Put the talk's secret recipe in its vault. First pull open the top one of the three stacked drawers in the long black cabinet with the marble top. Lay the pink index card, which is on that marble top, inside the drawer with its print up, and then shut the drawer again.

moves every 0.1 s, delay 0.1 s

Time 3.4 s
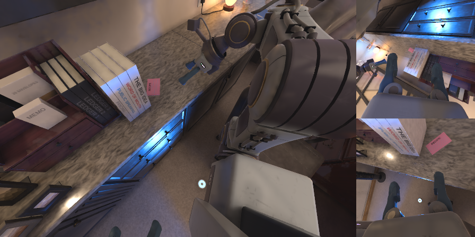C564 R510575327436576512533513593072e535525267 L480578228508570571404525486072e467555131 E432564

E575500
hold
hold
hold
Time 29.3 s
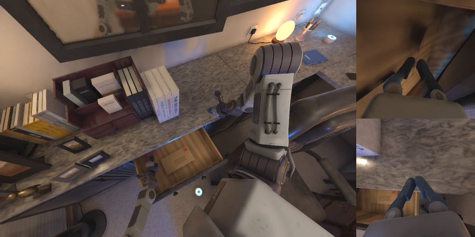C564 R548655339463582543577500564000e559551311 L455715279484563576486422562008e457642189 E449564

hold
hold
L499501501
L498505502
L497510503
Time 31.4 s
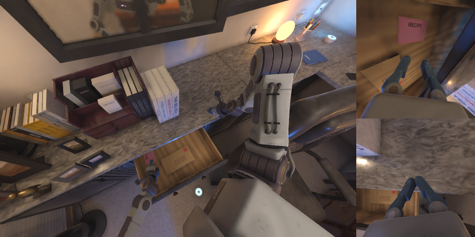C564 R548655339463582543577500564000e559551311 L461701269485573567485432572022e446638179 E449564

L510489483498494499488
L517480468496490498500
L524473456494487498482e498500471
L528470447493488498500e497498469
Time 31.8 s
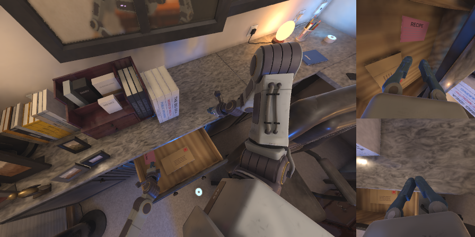C564 R548655339463582543576500564000e559551311 L463698265483574565481433572011e446638176 E449564

L531472442492490498500
L533478439493497498500
L534484438494504498500
L535492435494512498500e480478493
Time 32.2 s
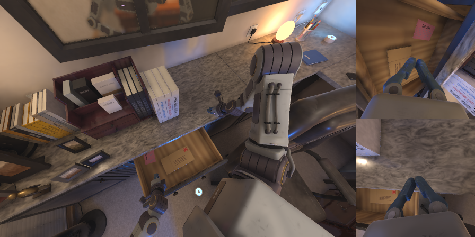C564 R548655339463582543576500564000e559551311 L472689249478579557472439574000e444636167 E449564

L534498433495517499500e485484492
L531505434496519500500e496493486
L528513440498517501500e505502481
L521526452501510502500e514511481
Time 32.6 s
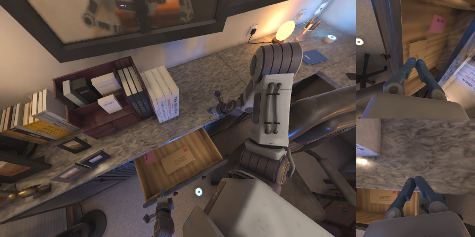C564 R548655339463582543576500564000e559551311 L482687229488582556482443580000e439630164 E449564

L516539465505502502500
L509551478509494503500
L504557489512489503500
L499553501512487502500
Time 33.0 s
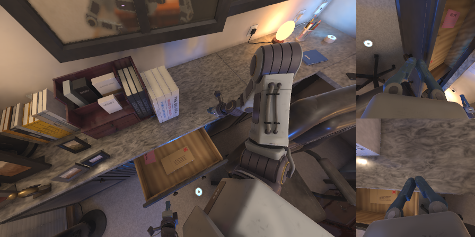C564 R548655339463582543577500564000e559551311 L488697217491580559488440579000e444635159 E449564

L494542511510489502500
L489527522507493501500
L484515531504496501500
L479506540
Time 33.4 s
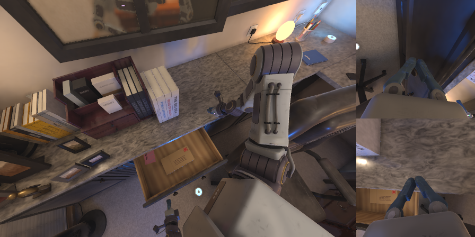C564 R548655339463582543577500564000e559551311 L487712219482572567481431570000e453642162 E449564

L476502548501499500500e489495521
L472500555501500500500e487493523
L469499563
L468498566
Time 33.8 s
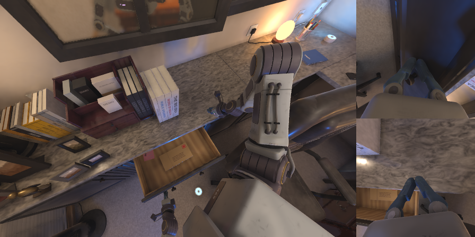C564 R548655339463582543577500564000e559551311 L481714231480571568480430568000e451642168 E449564

L467498566501500500500
L467497566
L467497566e499495533
L467497565e503496534
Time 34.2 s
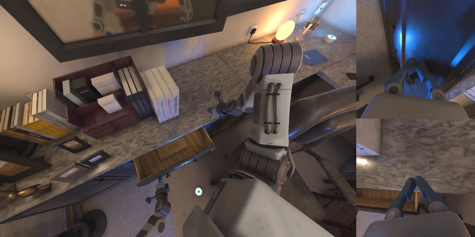C564 R548655339463582543577500564000e559551311 L472714250480570568480429568000e448639177 E449564

L467497565501500501500e508497536
L469498562
L472498557
L477498548
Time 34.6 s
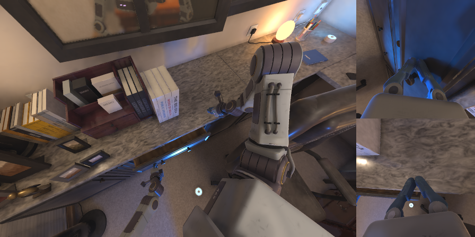C564 R548655339463582543577500564000e559551311 L462714270480570569481428567000e450638188 E449564

L482498537
L487498525
L491499517
hold
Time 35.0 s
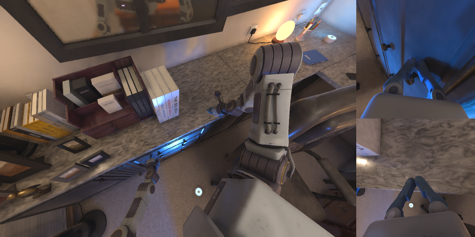C564 R548655339463582543577500564000e559551311 L456713283480570569481428567000e454637198 E449564

L497500505500500500500
hold
hold
hold
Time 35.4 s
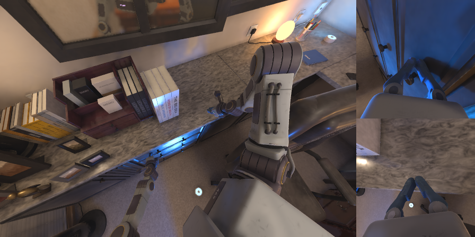C564 R548655339463582543577500564000e559551311 L455713285480570569481428567000e455636200 E449564

R499500501500500500540 L502498496
R499500501500500500540 L505495489500500500518
R500500500500500500540 L511490477
R500500499500500500540 L516485464500500500540
R500500499500500500540 L520479454500500500540e473496459
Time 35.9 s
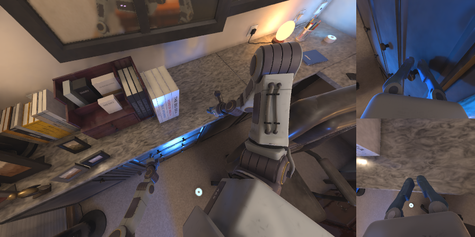C564 R548655339463582543576500564010e559551311 L457711281480570569481428567011e453636197 E449564

R500500500500500500540 L520475450500500500540e474494456
R500500500500500500540 L518476454500500500540
R500500500500500500540 L514481464500500500539
L510488477
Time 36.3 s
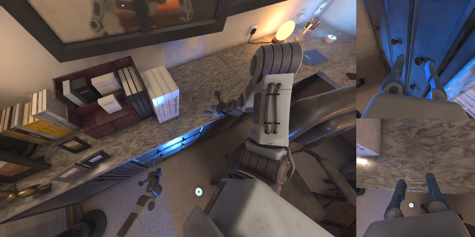C564 R548655339463582543576500564045e559551311 L462704267480570569481428567046e445635185 E449564

hold
hold
hold
hold
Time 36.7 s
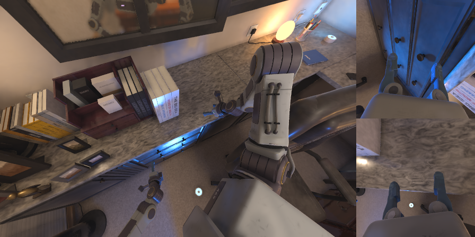C564 R548655339463582543576500564072e559551311 L464702263480570569481428567072e442634181 E449564

hold
hold
hold
R500500501
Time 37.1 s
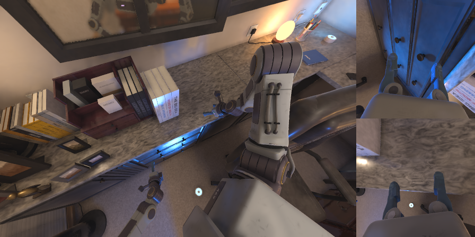C564 R548655339463582543576500564072e559551311 L464702263480570569481428567072e442634181 E449564

hold
hold
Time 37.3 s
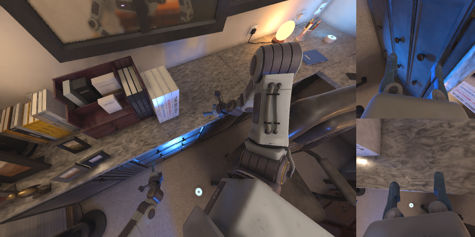C564 R548655339463582543576500564072e559551311 L464702263480570569481428567072e442634181 E449564

hold
hold
hold
hold
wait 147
done
